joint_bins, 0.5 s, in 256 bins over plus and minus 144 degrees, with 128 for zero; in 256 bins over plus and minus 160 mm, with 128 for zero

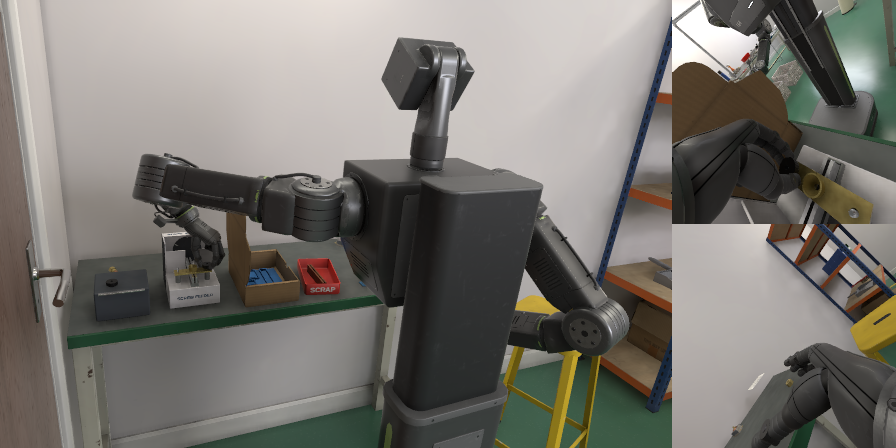R joints -56 16 -7 128 63 43 35, 289 -261 90, 96 28 6, 28 -96 4, 81, tips 13 -10 103, 18 89 104, 3 90 105, -11 90 102, -24 88 86. L joints 95 54 -119 71 138 -81 -116, 482 327 100, 0 -1 -100, 50 87 -1, 17, tips 14 -24 104, 20 -53 105, 5 -54 105, -9 -36 47, -18 -35 43. Torso joints 720. Base. Camera -691 529 653, 85 -40 -34, -40 -91 8

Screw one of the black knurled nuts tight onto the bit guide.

128 128 128 128 128 128 128 255 128 128 128 128 128 128 128 128 128 128 128 128 128 128 128 132 141 128 144 124 150 161 72 131 140 131 129 122 130 128 122 130 129 129 128 128 129 128 128 128 128 128
